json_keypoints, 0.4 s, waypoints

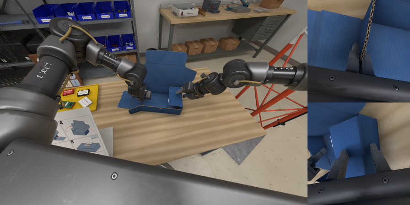R 552 -80 89, 33 50 -80, 10 -86 -50, 44. L 543 151 22, 48 2 -88, 3 -100 0, 2. Base. Head 10 54. Camera 121 12 557, 59 10 -80, 17 -98 0
{"right": {"points": [511.8, -139.6, 185.2, 548.4, -51.9, 105.2, 554.8, -107.3, 73.2]}, "left": {"points": [486.0, 149.4, 127.5, 543.7, 140.2, 22.0, 543.0, 162.4, 22.1]}, "base": [0.0, 0.0, 0.000], "head": [0.175, 0.934]}

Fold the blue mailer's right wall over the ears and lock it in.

{"right": {"points": [496.8, -85.1, 170.2, 548.9, -40.3, 67.4, 551.5, -98.7, 60.2]}, "left": {"points": [487.8, 149.9, 123.3, 542.5, 141.0, 16.4, 542.2, 161.0, 16.4]}}
